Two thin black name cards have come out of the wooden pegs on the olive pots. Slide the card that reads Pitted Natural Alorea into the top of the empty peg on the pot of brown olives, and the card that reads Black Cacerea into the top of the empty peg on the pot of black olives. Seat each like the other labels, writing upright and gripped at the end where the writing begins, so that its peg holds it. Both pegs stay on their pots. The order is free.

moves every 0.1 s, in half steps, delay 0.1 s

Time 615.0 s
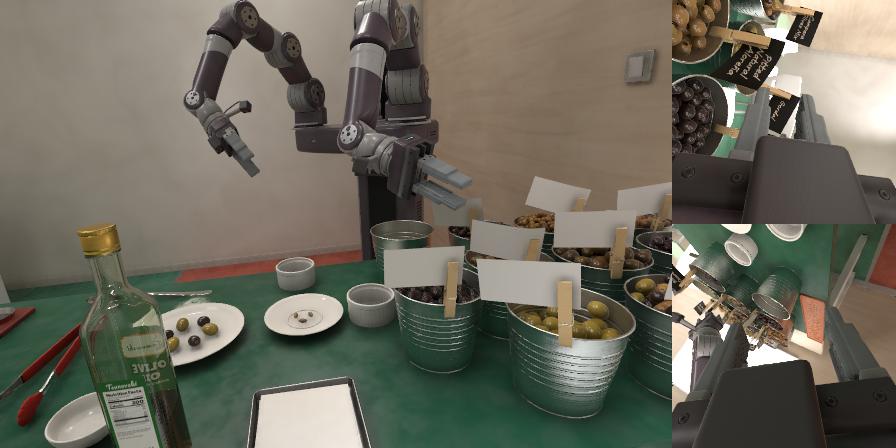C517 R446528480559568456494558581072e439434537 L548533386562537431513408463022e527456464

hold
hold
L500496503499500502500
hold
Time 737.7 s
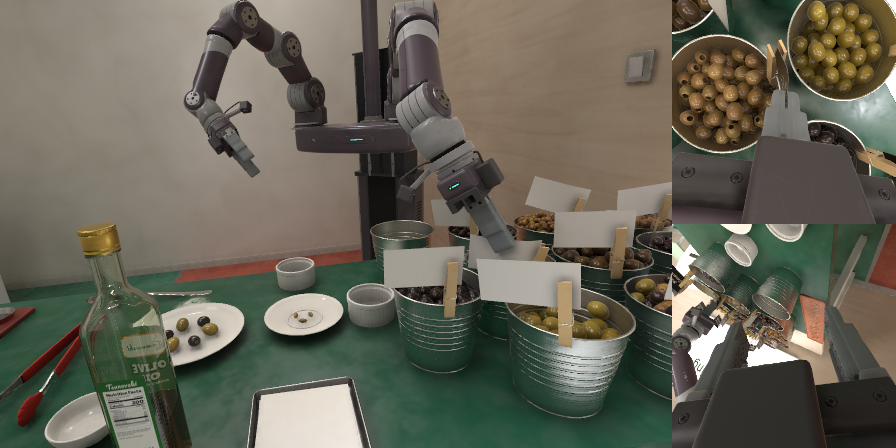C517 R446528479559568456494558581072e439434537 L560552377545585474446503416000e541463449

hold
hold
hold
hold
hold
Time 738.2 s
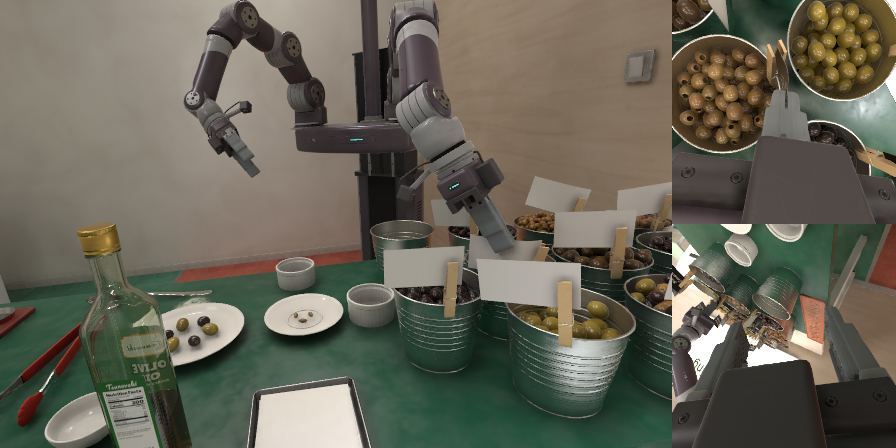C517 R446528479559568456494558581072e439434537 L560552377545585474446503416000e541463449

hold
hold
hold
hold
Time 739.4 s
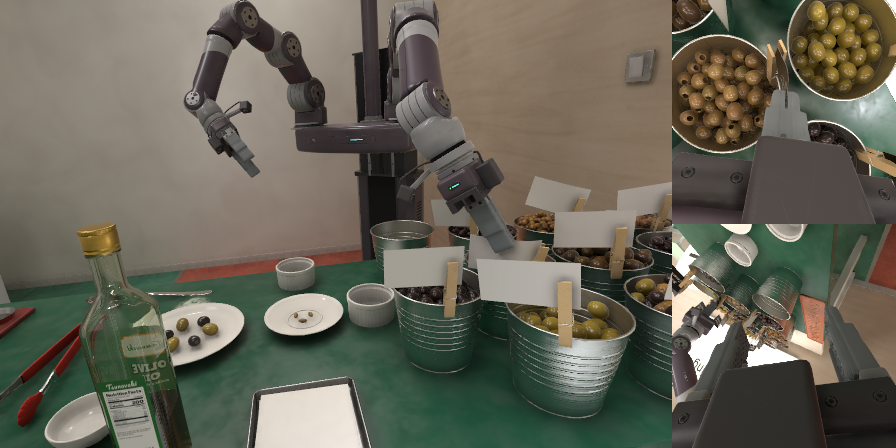C517 R446528479559568456494558581072e439434537 L560552377545585474446503416000e541463449

hold
hold
hold
hold
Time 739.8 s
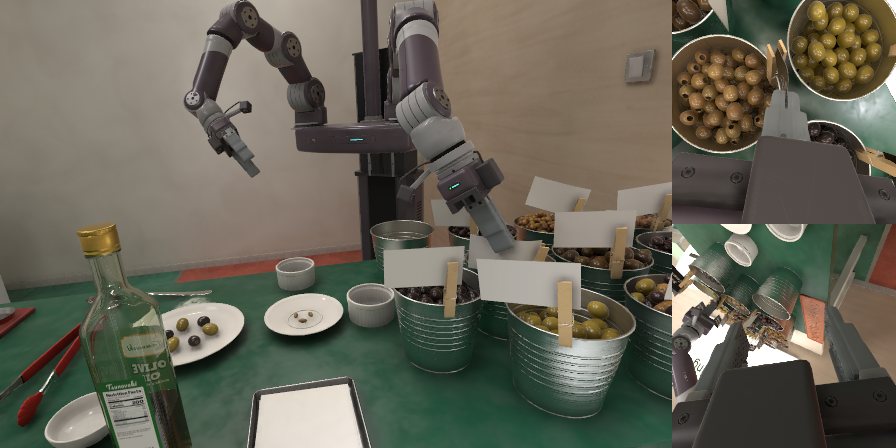C517 R446528479559568456494558581072e439434537 L560552377545585474446503416000e541463449

hold
hold
hold
hold
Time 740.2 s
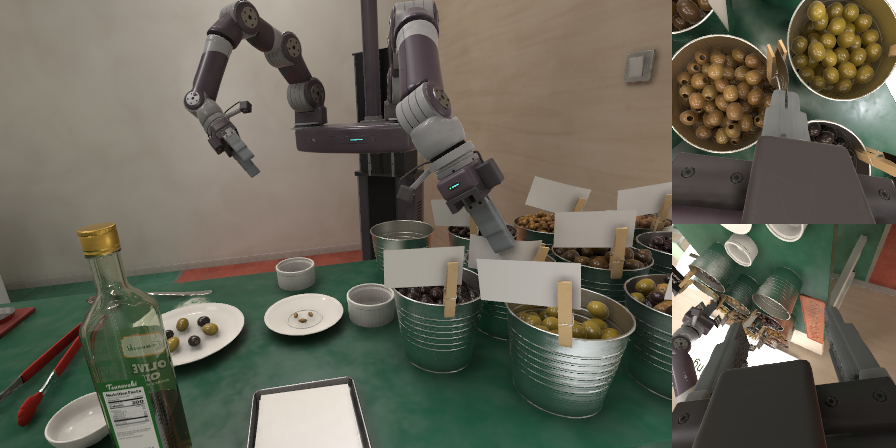C517 R446528479559568456494558581072e439434537 L560552377545585474446503416000e541463449

L502496501503500503500
L503494500505498507500
L504494498506498508500
L506494500508498507500
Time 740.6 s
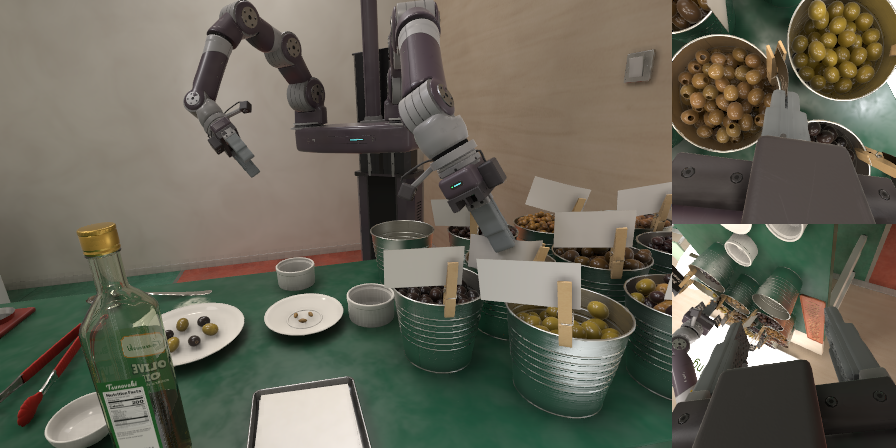C517 R446528479559568456494558581072e439434537 L560551376543587475446503416000e542463448

L506494500506498505500
L503496500506498505500
hold
L500496503
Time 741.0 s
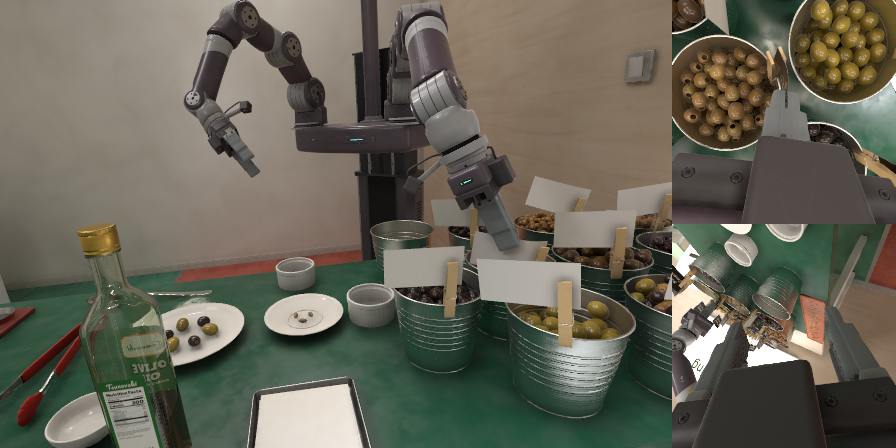C517 R446528479559568456494558581072e439434537 L561551375539590481447505415000e544465447

hold
hold
hold
hold
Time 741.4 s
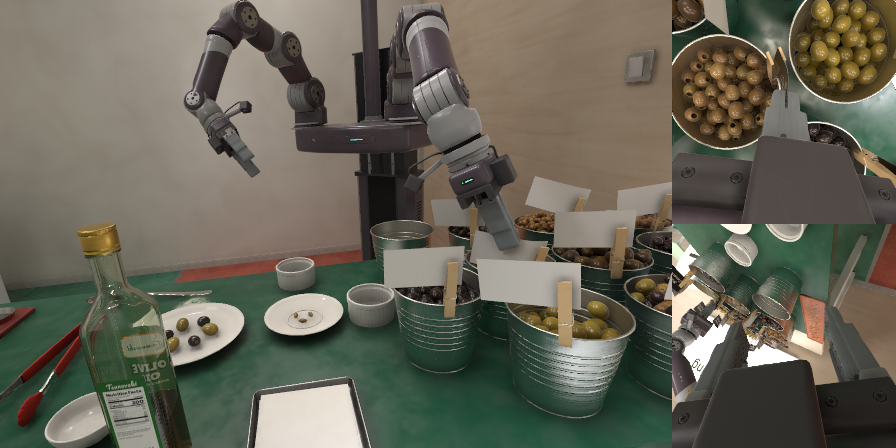C517 R446528479559568456494558581072e439434537 L561551375539590481447505415000e544465447

hold
hold
hold
hold
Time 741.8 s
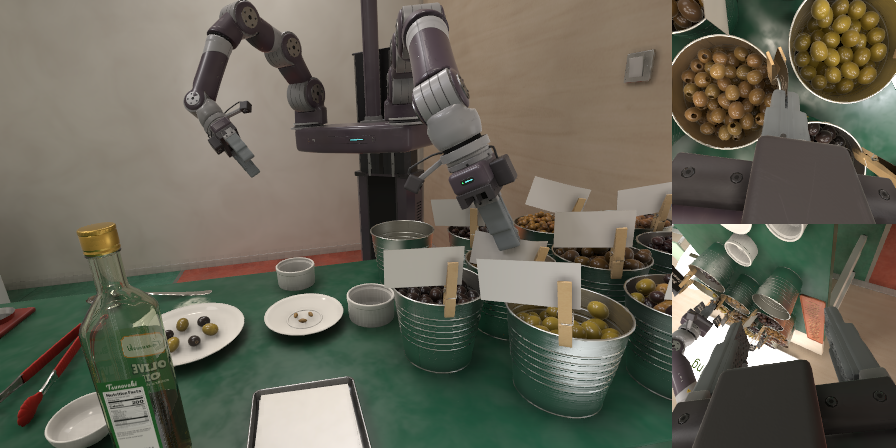C517 R446528479559568456494558581072e439434537 L561551375539590481447505415000e544465447

hold
hold
hold
hold
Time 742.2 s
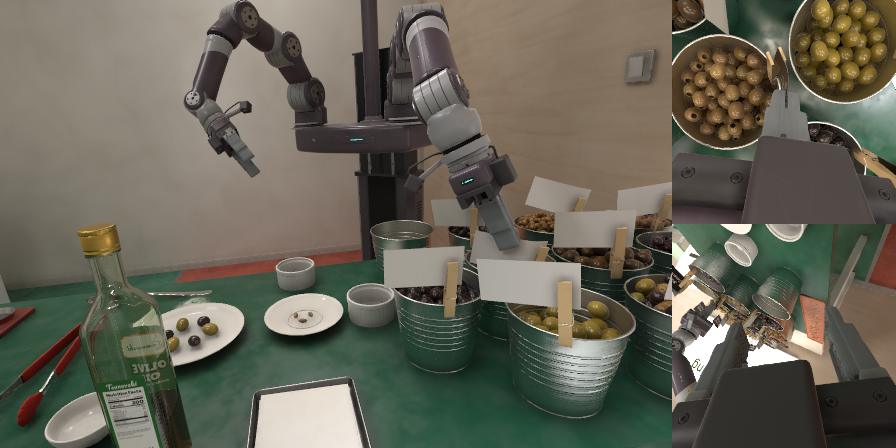C517 R446528479559568456494558581072e439434537 L561551375539590481447505415000e544465447

L500496506
hold
hold
hold
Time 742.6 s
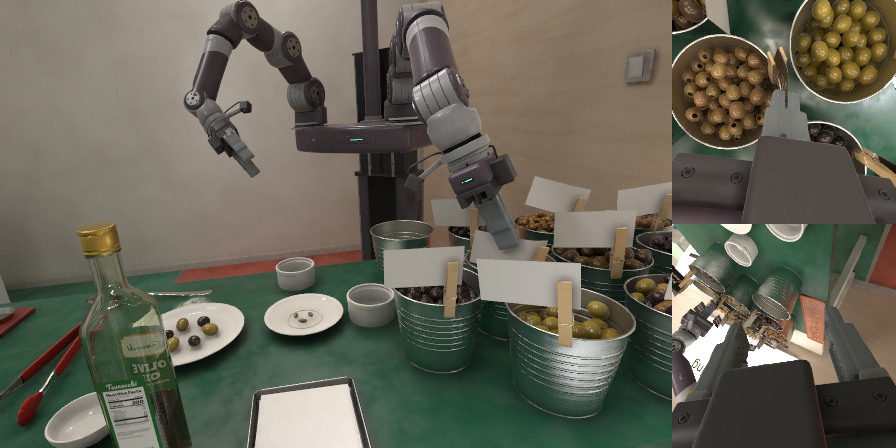C517 R446528479559568456494558581072e439434537 L561550376539590481447505415000e544465447

hold
hold
hold
hold
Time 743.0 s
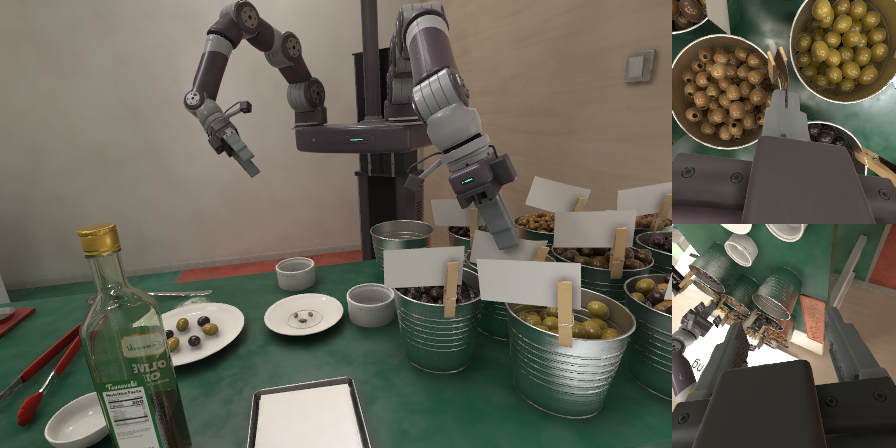C517 R446528479559568456494558581072e439434537 L561550376539590481447505415000e544465447

L500498506
hold
hold
hold
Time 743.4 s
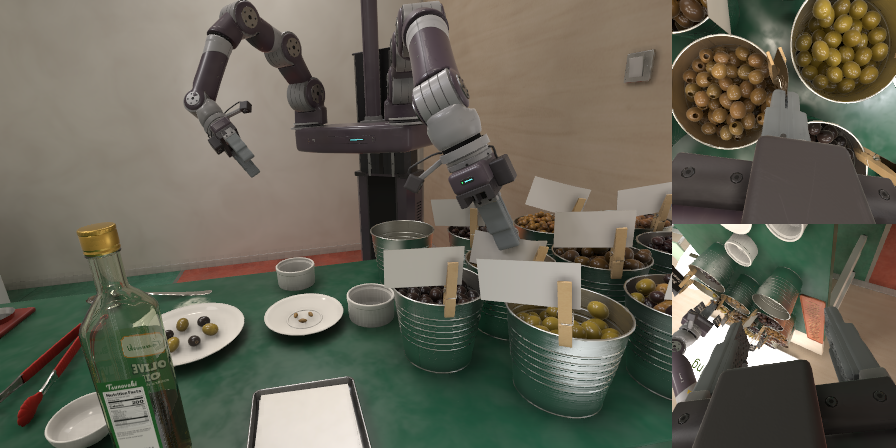C517 R446528479559568456494558581072e439434537 L561551376539590481447505415000e544464447

hold
hold
hold
hold
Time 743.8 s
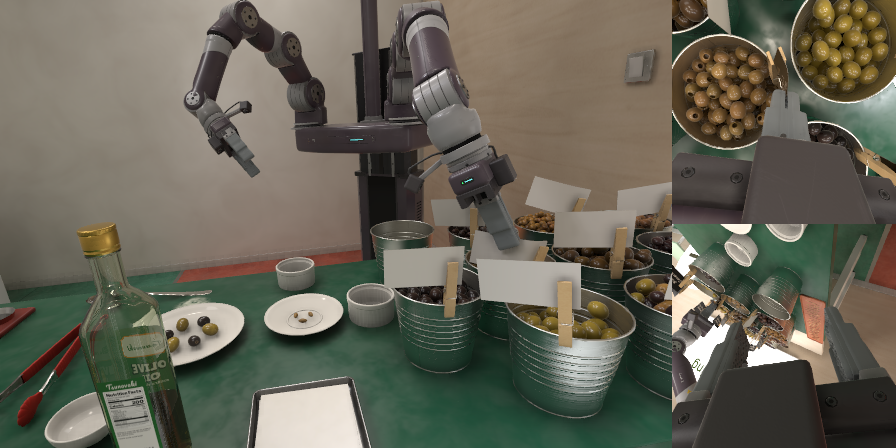C517 R446528479559568456494558581072e439434537 L561551376539590481447505415000e544464447

L503494503499498504500
L506494502501498508500
L506494502501498508500
L504496501501498508500
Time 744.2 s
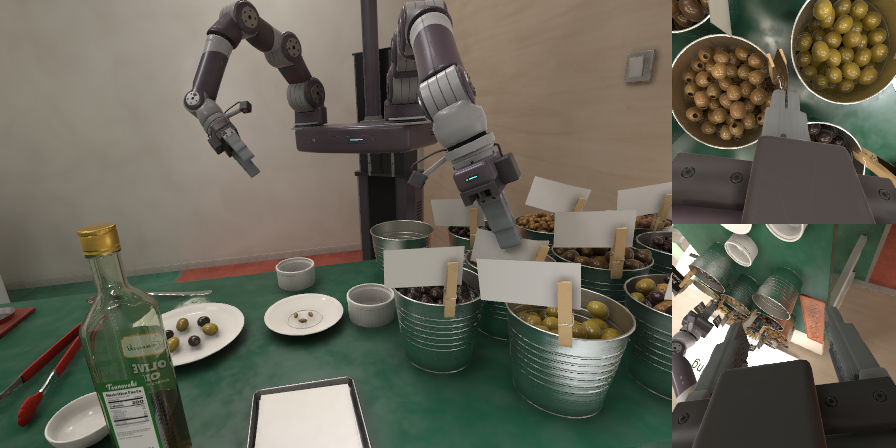C517 R446528479559568456494558581072e439434537 L562550376536591481448503415000e545464448

L502496501
L500496503
hold
hold
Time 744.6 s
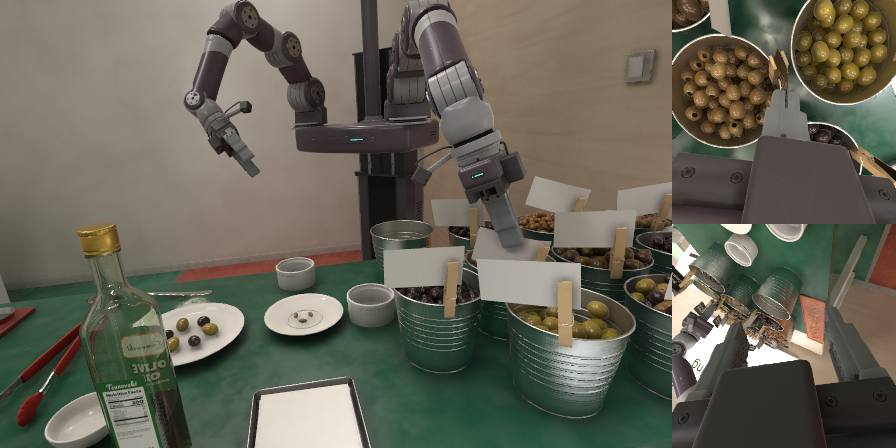C517 R446528479559568456494558581072e439434537 L563550376533593482448502414000e547463447

hold
hold
L500496503
hold
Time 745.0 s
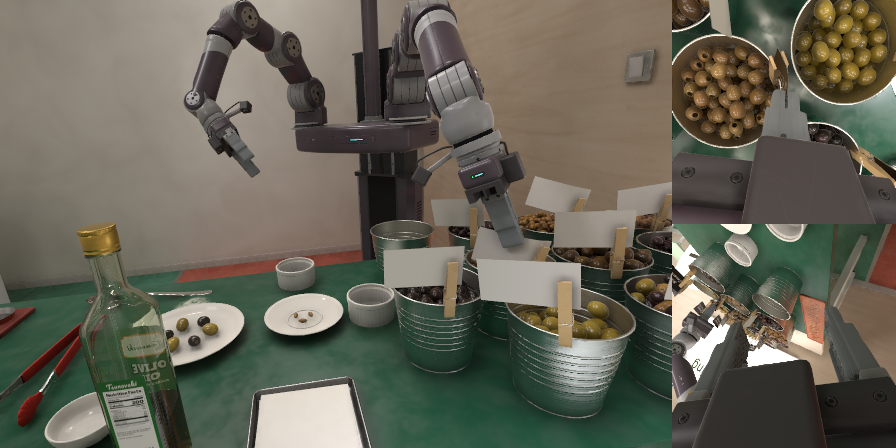C517 R446528479559568456494558581072e439434537 L563550376533593482448502414000e547463447

L500494503
hold
hold
hold
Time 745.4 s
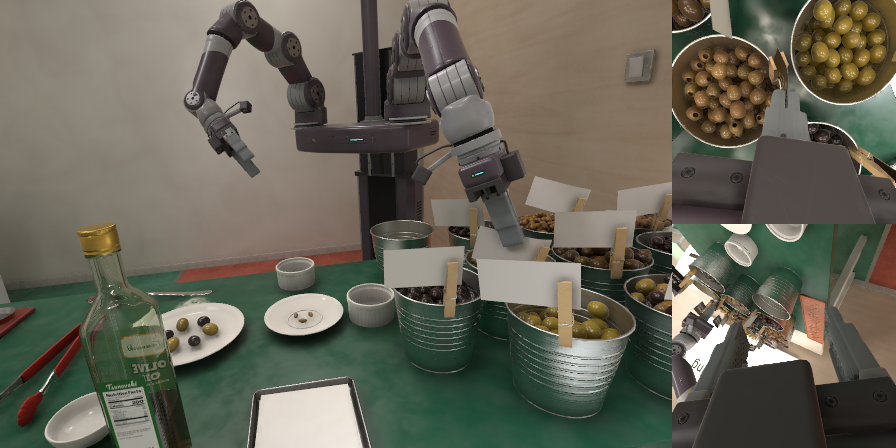C517 R446528479559568456494558581072e439434537 L563550376533592482448502414000e547463447

hold
hold
hold
L500496503
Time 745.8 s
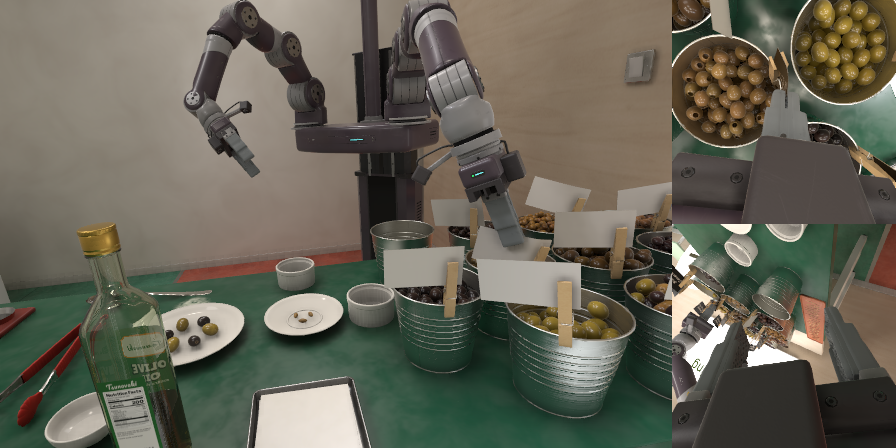C517 R446528479559568456494558581072e439434537 L563550376533592482448502414000e547463447

hold
hold
hold
hold
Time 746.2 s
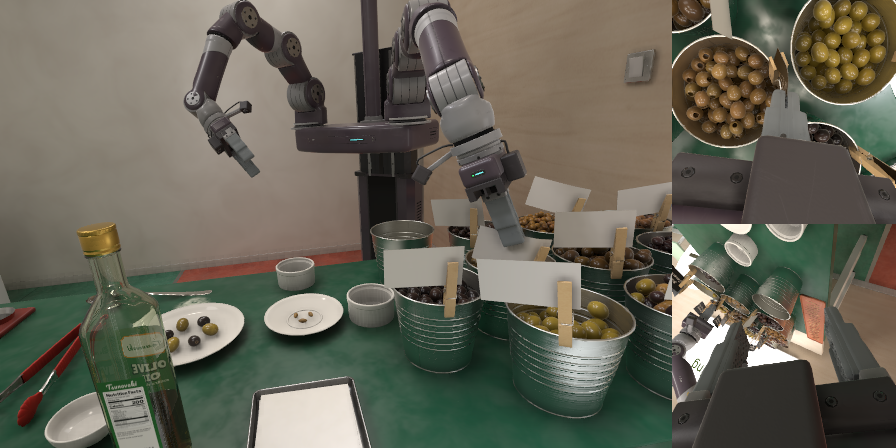C517 R446528479559568456494558581072e439434537 L563549376533592482448502414000e547463447

hold
hold
L500496503
L500494503
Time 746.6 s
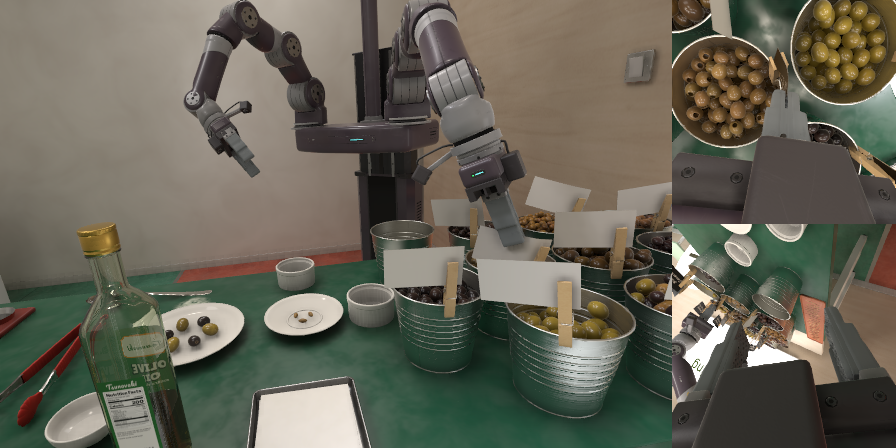C517 R446528479559568456494558581072e439434537 L563549376533592482448502414000e547463447

hold
hold
hold
hold
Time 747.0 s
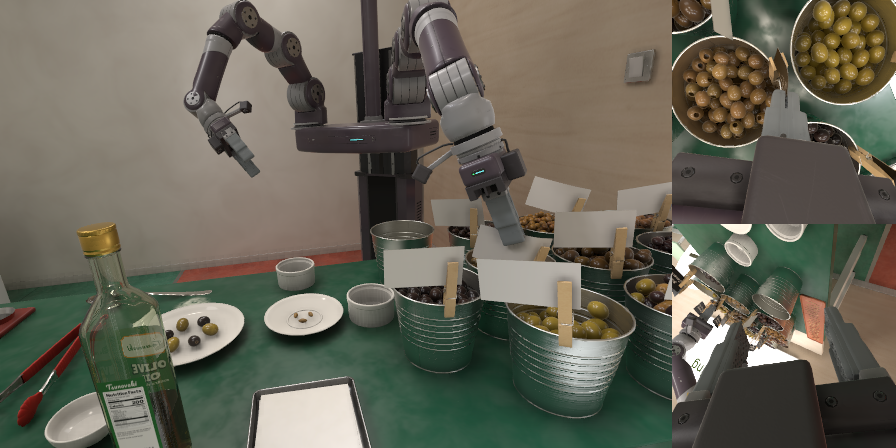C517 R446528479559568456494558581072e439434537 L563549376533592482448502414000e547463448

hold
hold
L500496503
hold
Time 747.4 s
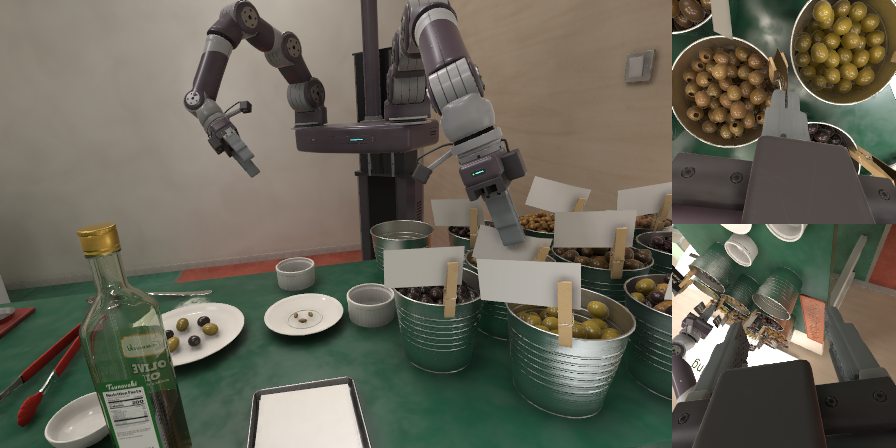C517 R446528479559568456494558581072e439434537 L563549376533592482448502414000e547463448

hold
L500496503
hold
hold
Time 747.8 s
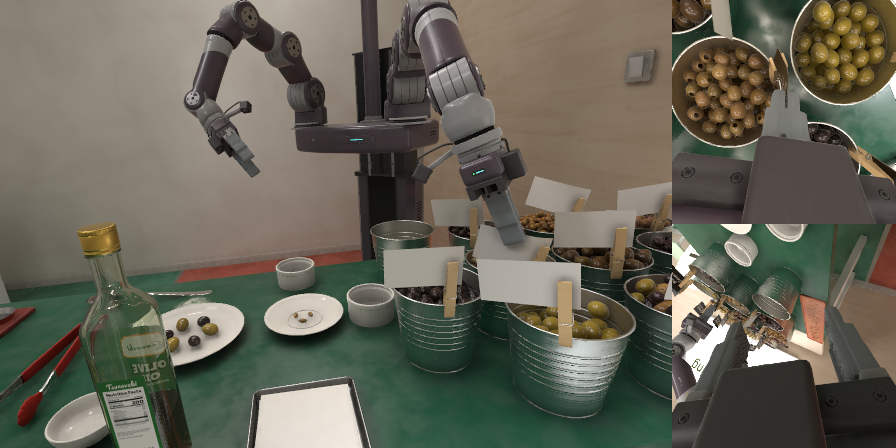C517 R446528479559568456494558581072e439434537 L563549376533593482448502414000e547463448

hold
hold
L500496503
L500494503
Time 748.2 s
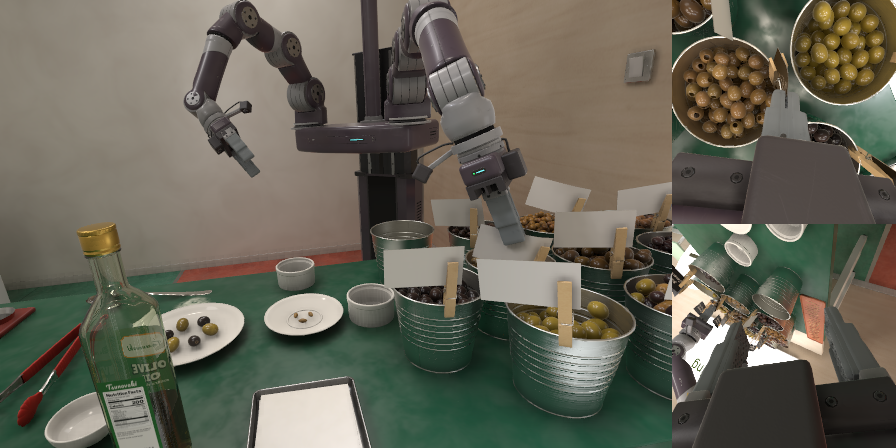C517 R446528479559568456494558581072e439434537 L563549376533593482448502414000e547463448

hold
hold
hold
hold
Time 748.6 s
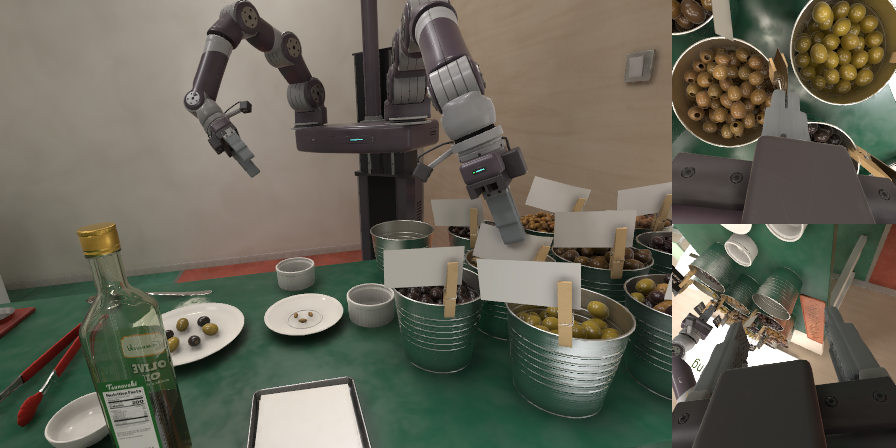C517 R446528479559568456494558581072e439434537 L563548375533593482448502414000e547463448

hold
hold
L500496503
hold
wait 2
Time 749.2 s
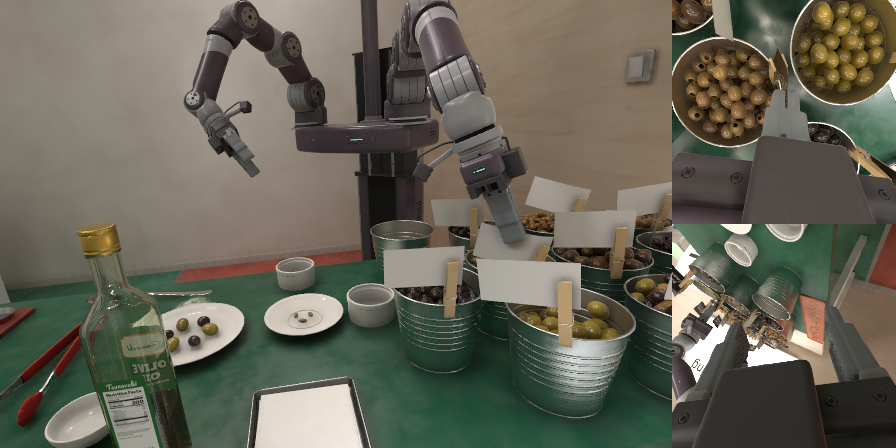C517 R446528479559568456494558581072e439434537 L563548375533593482448502414000e547463448

hold
hold
hold
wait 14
L500492503
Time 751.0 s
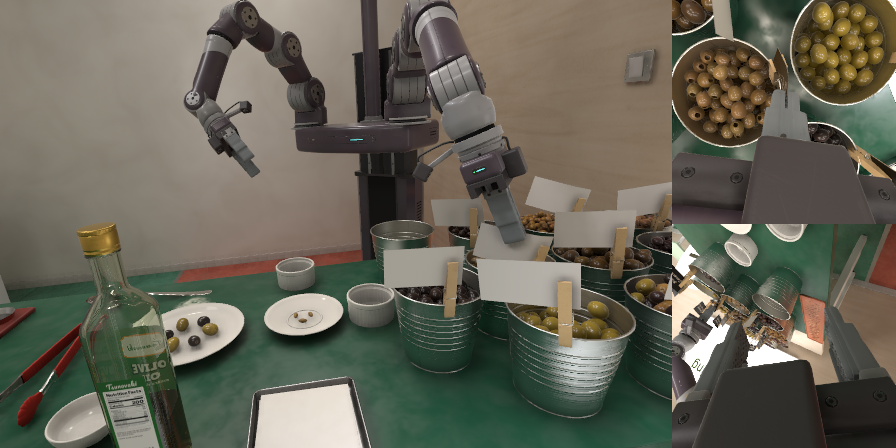C517 R446528479559568456494558581072e439434537 L563548375533592482448502414000e547463448

L500490503
hold
L500494503
hold
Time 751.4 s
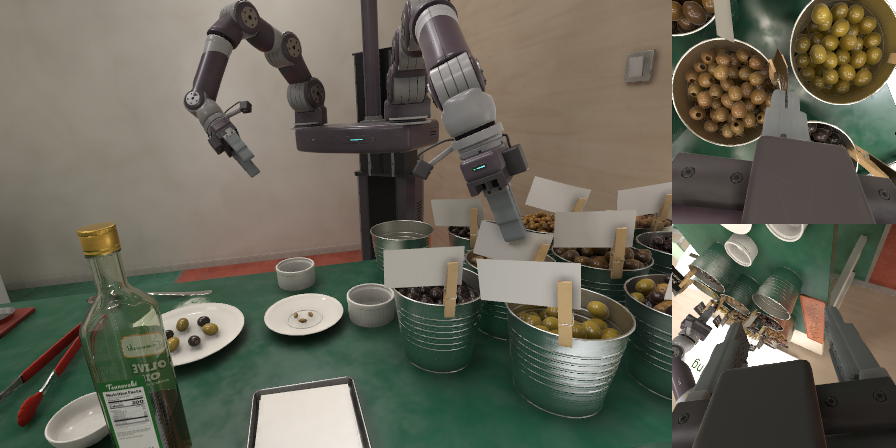C517 R446528479559568456494558581072e439434537 L563547375533592482448502415000e547462448

hold
hold
hold
hold
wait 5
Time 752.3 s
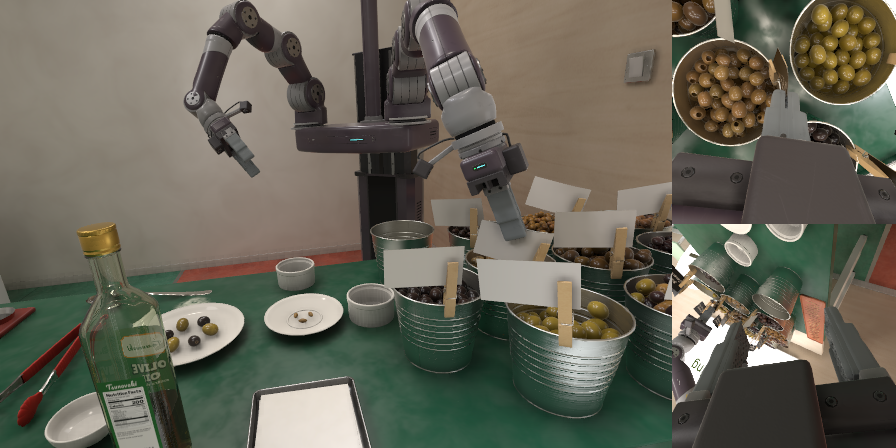C517 R446528479559568456494558581072e439434537 L563547375533592482448502414000e547462448

hold
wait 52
L500496503
L500494503
L499492502
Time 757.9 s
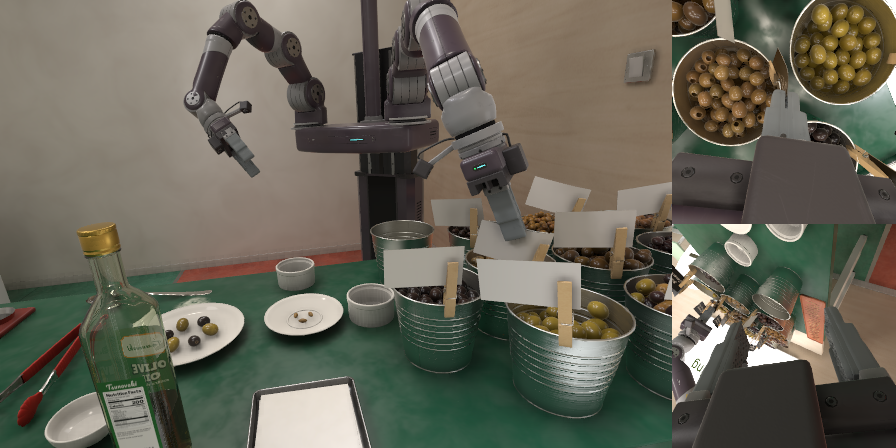C517 R446528479559568456494558581072e439434537 L563547375533593482448502415000e547462448

L499492502502502501500
L499492502
L502492501501502498500
L500492500
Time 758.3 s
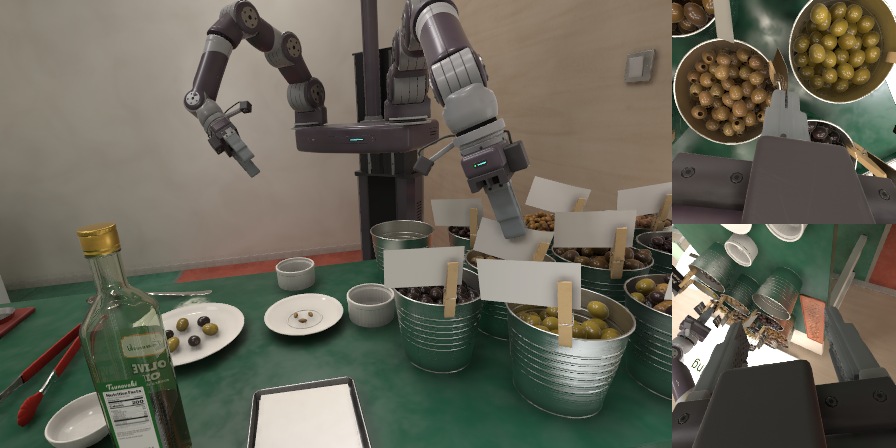C517 R446528479559568456494558581072e439434537 L563546375532593482447502415000e547462448

L499494502
L499492502500500500500
L499492502
L499492502502502501500
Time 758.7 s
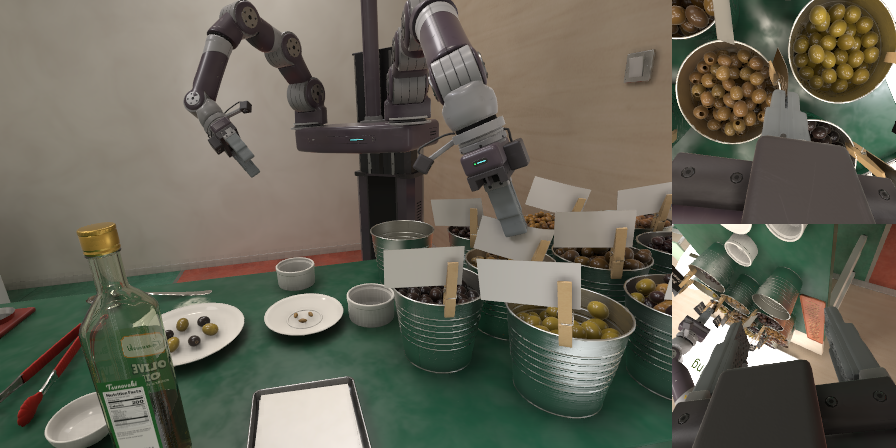C517 R446528479559568456494558581072e439434537 L563545375533593483447503415000e547462448

L500494503503502500500
L500494500
L499494502
L500494503
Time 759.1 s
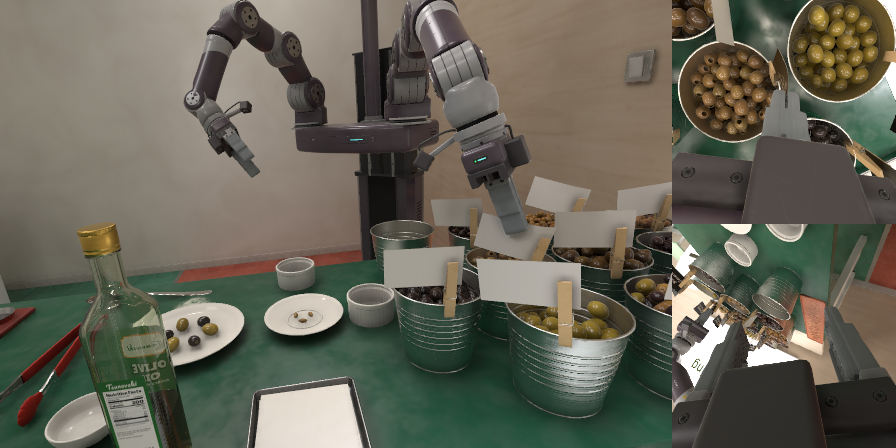C517 R446528479559568456494558581072e439434537 L563544374533593484446504416000e547462447

hold
hold
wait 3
L497498503500502497500
L495498503501504496500
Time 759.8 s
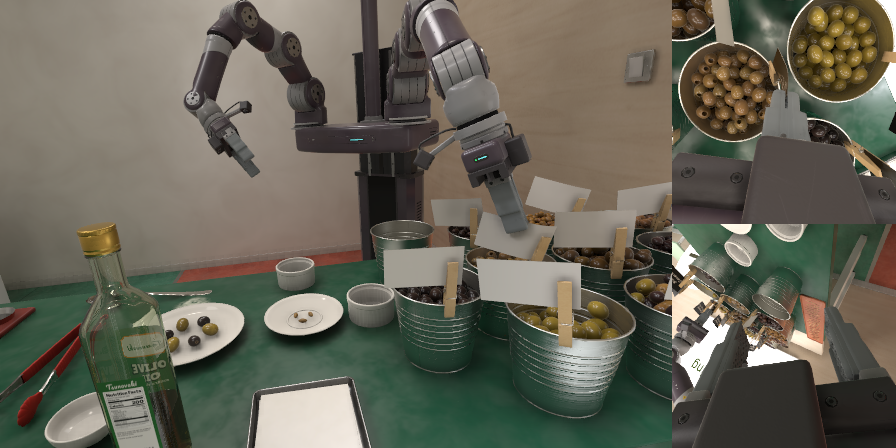C517 R446528479559568456494558581072e439434537 L563544374533593484446504416000e547462447

L493498505501504493500
L495498503499504492500
L493498505500502494500
L493498505500502494500
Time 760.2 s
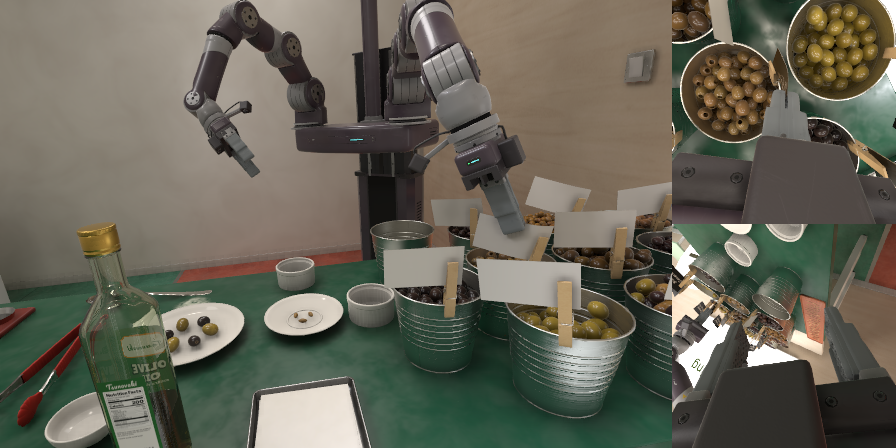C517 R446528479559568456494558581072e439434537 L562544375537591483444507417000e545463447

L495498503500504494500
L496498505499504492500
L496498505499504492500
L493498505500504494500
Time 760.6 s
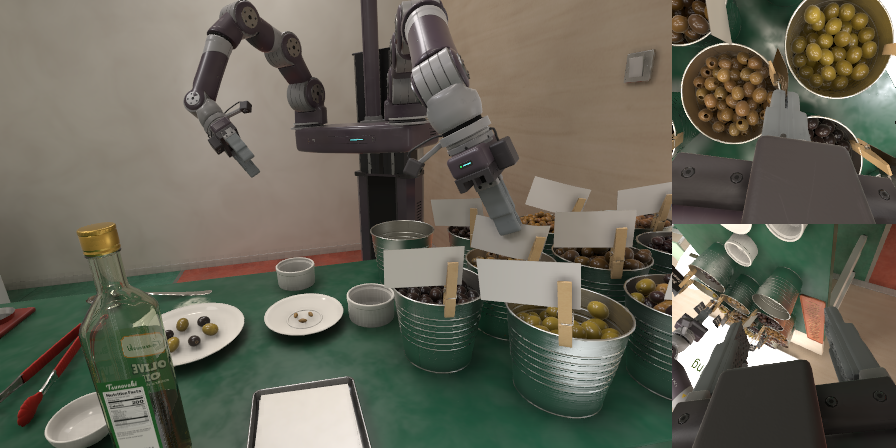C517 R446528479559568456493558581072e439434537 L561544375541590483443510419000e543463448

L493500505500502494500
L495500503500502494500
L497498503501502496500
hold
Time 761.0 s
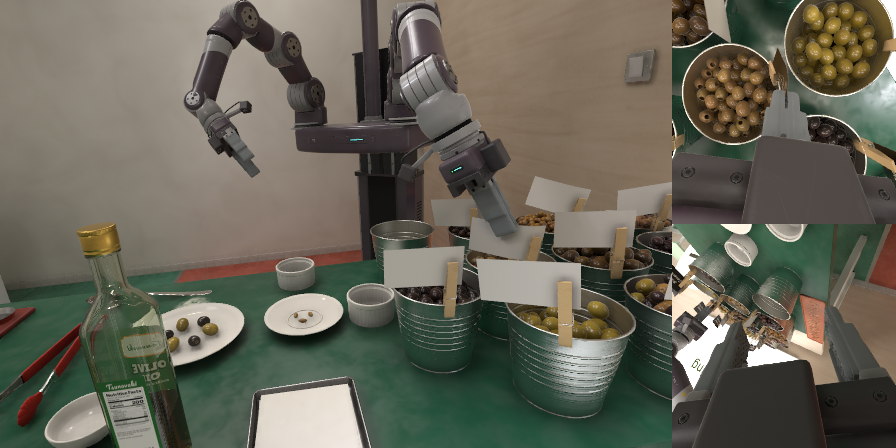C517 R446528479559568456494558581072e439434537 L559545375544588482442513420000e541464448

hold
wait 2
L500500503
hold
hold
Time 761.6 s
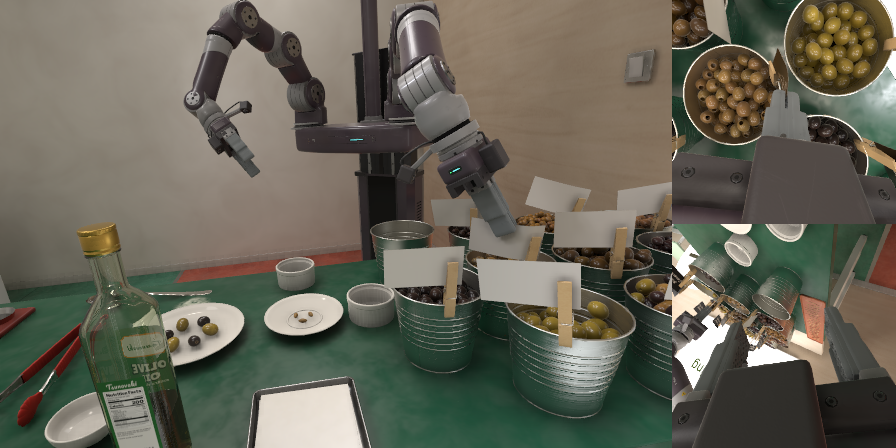C517 R446528479559568456494558581072e439434537 L559545375545587482441514420000e541464448

hold
hold
L499498504
hold
hold
hold
hold
L500498503
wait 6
L500498503
hold
hold
hold
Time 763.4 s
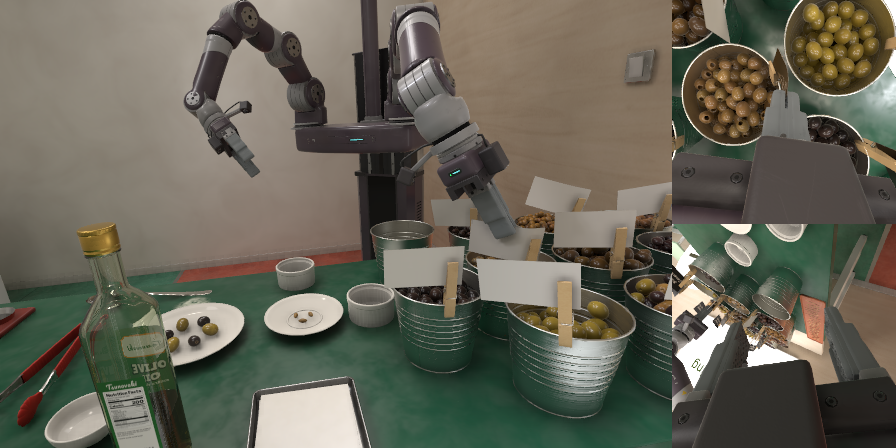C517 R446528479559568456494558581072e439434537 L559546375545587482441514420000e541465447

hold
hold
L499498504
hold
L500498503
hold
hold
hold
hold
hold
L499498504
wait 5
L500498503
hold
L500498503
hold
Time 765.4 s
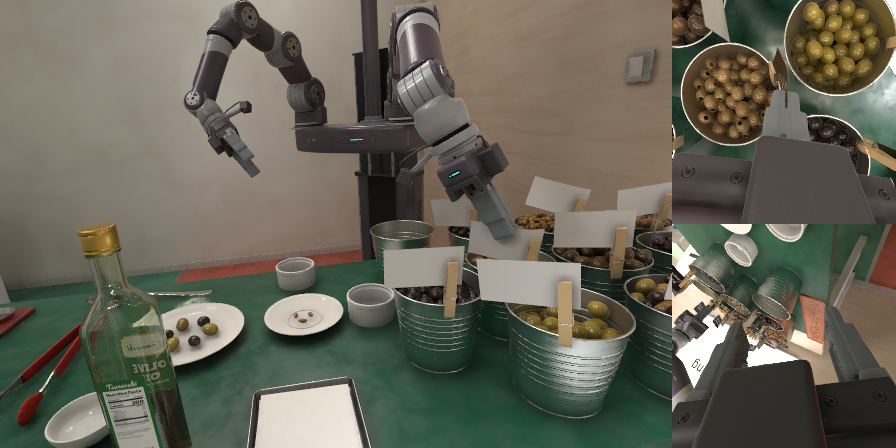C517 R446528479559568456494558581072e439434537 L559546375545587482441514420000e541465447

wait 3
L500496503
L500494503
L499492502
L499492502
L499492502500498497500
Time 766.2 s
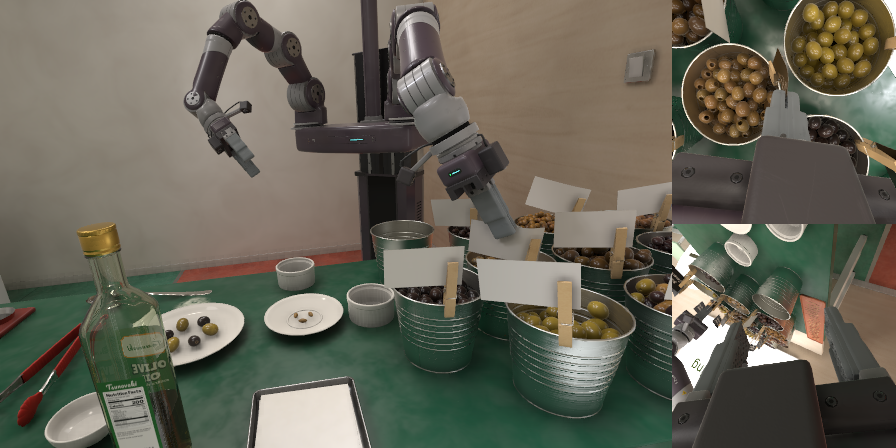C517 R446528479559568456494558581072e439434537 L559545375545587482441514420000e541465447

L500492503
L500496503
hold
L502498501501498498500
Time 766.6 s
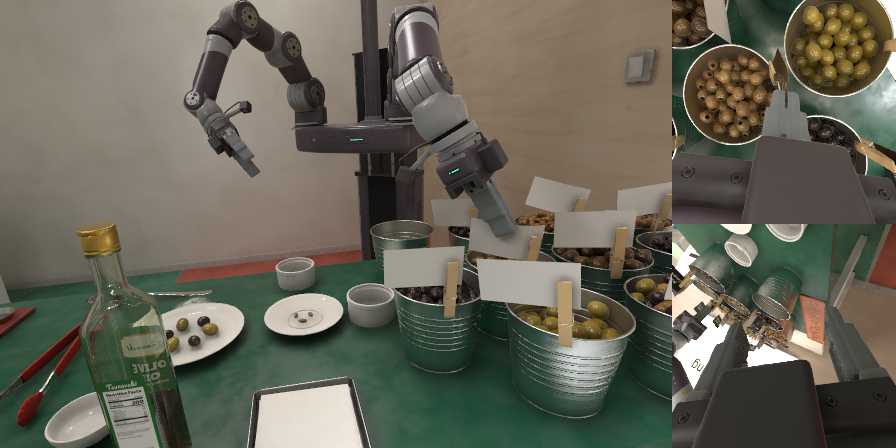C517 R446528479559568456494558581072e439434537 L559545375546587482442514420000e541465447

L502498501500498497500
hold
L500496503500500497500
hold
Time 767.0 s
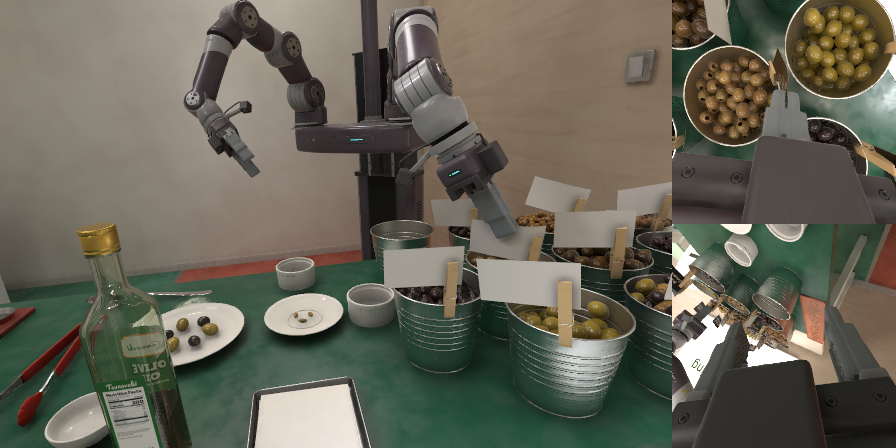C517 R446528479559568456494558581072e439434537 L560545374548586483443515419000e540466447

hold
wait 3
L500500503
hold
L502500504
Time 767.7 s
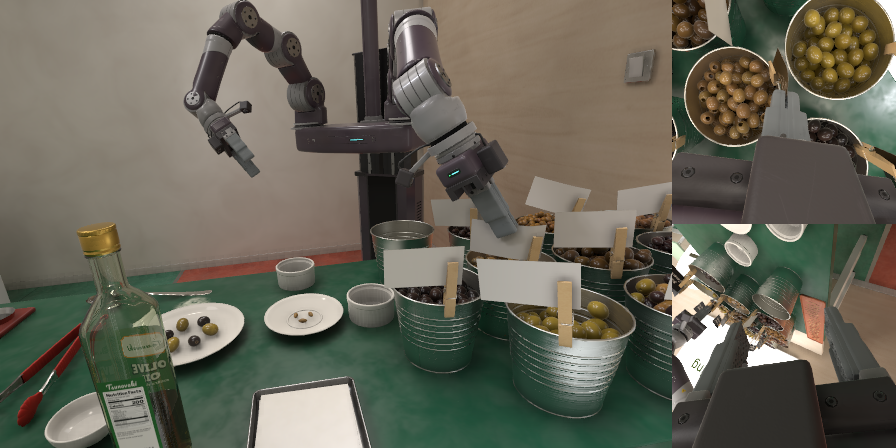C517 R446528479559568456494558581072e439434537 L560545374548586483443516419000e540467447

hold
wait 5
L499498504
hold
hold
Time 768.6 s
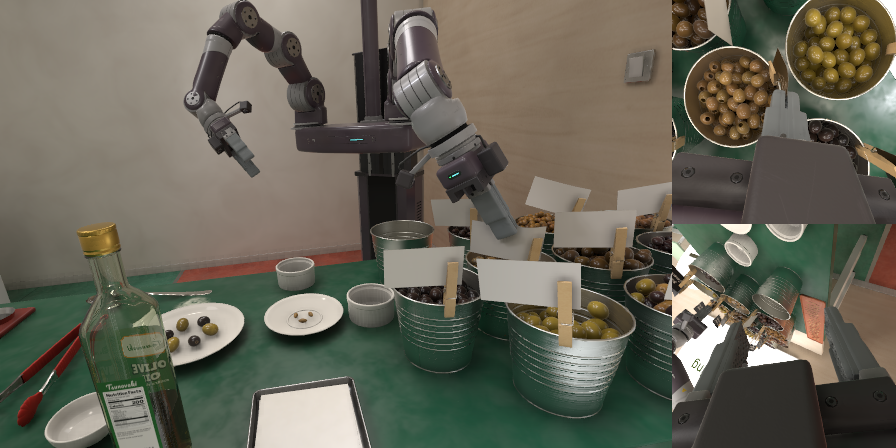C517 R446528479559568456494558581072e439434537 L560546375548586483443516419000e540467447

hold
hold
L500498503
hold
hold
L500498503
hold
hold
hold
hold
hold
L500498503
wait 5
L499498504
hold
L500498503
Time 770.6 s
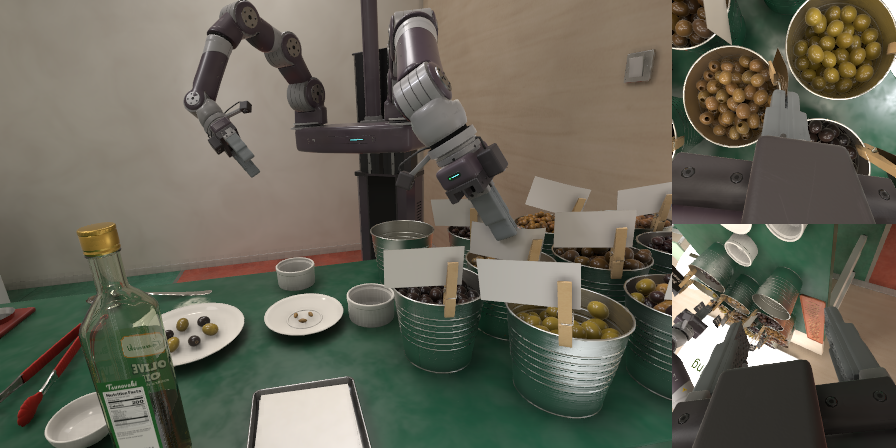C517 R446528479559568456494558581072e439434537 L560546375548586483443516419000e540467447

hold
hold
hold
hold
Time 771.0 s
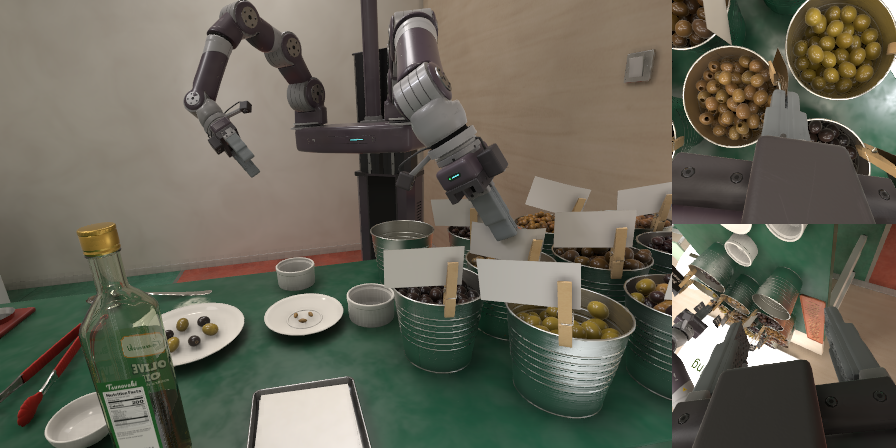C517 R446528479559568456494558581072e439434537 L560546375548586483443516419000e540467447

hold
L500500503
hold
hold
hold
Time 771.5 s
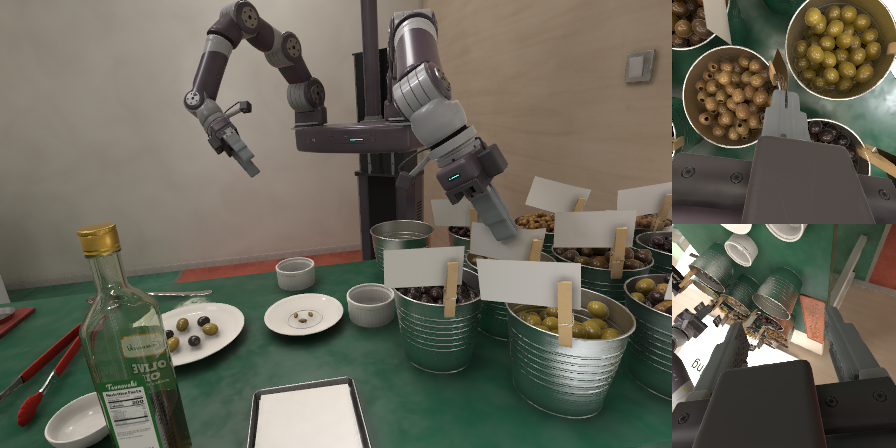C517 R446528479559568456494558581072e439434537 L560546375548586483443516419000e540468447

hold
L500498503
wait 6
L497498503500500497500
hold
L497498503500500497500
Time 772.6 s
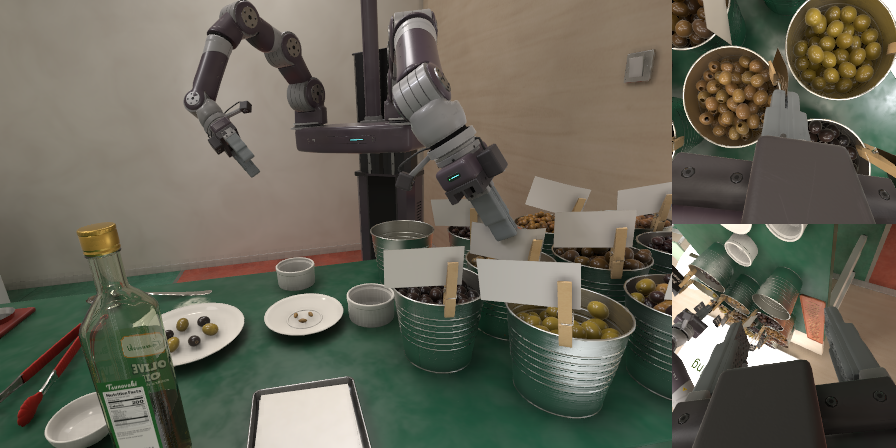C517 R446528479559568456494558581072e439434537 L560546375549585483444517419000e540468447

hold
hold
hold
hold
L499498504500500497500
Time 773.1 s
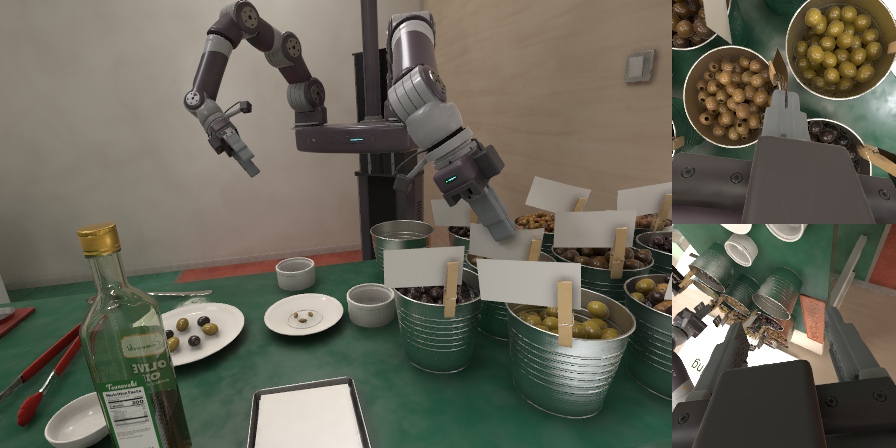C517 R446528479559568456494558581072e439434537 L559546375550585483444517419000e539469447

L497498503498500496500
L497498503498502496500
hold
L499496504500500500500
